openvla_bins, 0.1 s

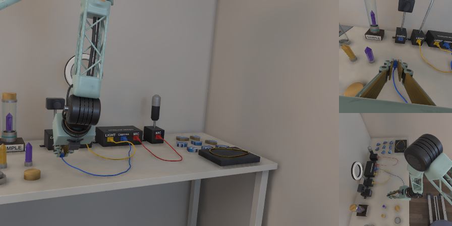R -394 140 1276, -42 44 79, 88 0 47, 16. Base. Camera 447, 8 -98 -17

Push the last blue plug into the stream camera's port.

123 125 145 128 126 128 0 128 128 128
